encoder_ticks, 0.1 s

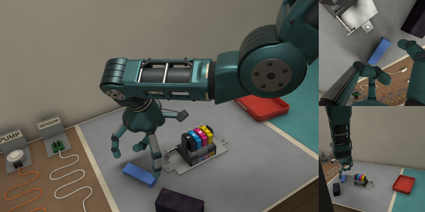R joints -64 21 64 -29 -95 -73, 287 347 56, -12 10 -99, -71 69 16, 95, tips 0 30 106, 60 35 152, -59 34 153. Torso joints 823. Base. Camera -177 354 541, 80 -10 -59, -17 -98 -7
1324,2290,2779,1713,962,1222,95,0,30,106,60,35,152,-59,34,153,823,0,0,2048

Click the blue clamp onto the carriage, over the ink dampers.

1324,2290,2770,1713,972,1224,95,0,30,106,60,35,152,-60,35,153,823,0,0,2048
